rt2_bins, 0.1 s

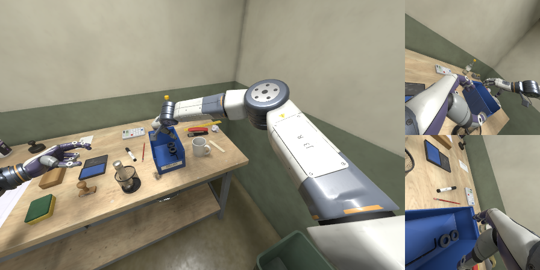R 721 27 166, 34 -23 -91, 67 74 7, 96, tips 15 -13 123, 21 104 125, 4 107 125, -13 107 122, -28 104 102. L 583 320 224, -1 -98 -21, -100 3 -7, 65, tips 15 -7 124, 23 -87 126, 6 -87 125, -10 -40 66, -22 -39 60. Camera 135 -21 580, 77 -20 -60, -25 -97 0

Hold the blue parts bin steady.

0 128 128 128 127 128 129 1 128 128 128 128 128 128 128 128 128 128 128 128 128 128 128 128 128 128 128 128 128 81 128 128 128 128 128 128 128 128 128 128 128 128 128 128 128
